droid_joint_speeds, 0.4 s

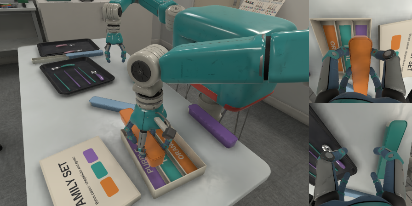R joints 78 103 -74 133 101 -74 -70, 338 -378 87, 1 6 -100, -44 90 5, 81, tips 0 -47 123, 48 0 123, 0 47 123, -48 0 123. L joints 107 58 -98 100 -73 74 101, 483 209 93, -1 2 -100, 74 67 1, 57, tips 0 35 123, 35 0 122, 0 -35 122, -35 0 122. Torso joints 299. Base. Camera 663 496 455, -45 -68 -57, -85 52 6

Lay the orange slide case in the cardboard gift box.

[0.00, 0.02, 0.00, 0.03, -0.08, -0.07, 0.07, 0.35, 0.000, 0.000, 0.000, 0.000, 0.000, 0.000, 0.000, 0.000, 0.000, 0.000, 0.000, 0.000, -0.06, 0.16, -0.01, -0.08, -0.03, 0.04, -0.27, 0.67, 0.000, 0.000, 0.000, 0.000, 0.000, 0.000, 0.000, 0.000, 0.000, 0.000, 0.000, 0.000, 0.000, 0.000, 0.000, 0.000]
